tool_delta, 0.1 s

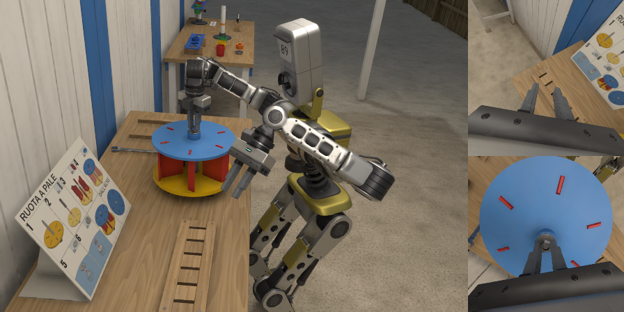R -103 676 1384, 0 100 0, 82 0 -58, 18. L 27 605 890, -48 77 -43, -67 0 74, 30. Base. Camera 1766, 3 50 87, 100 -6 0

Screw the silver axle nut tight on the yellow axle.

R500501500500500511482 L500500500 B500500500
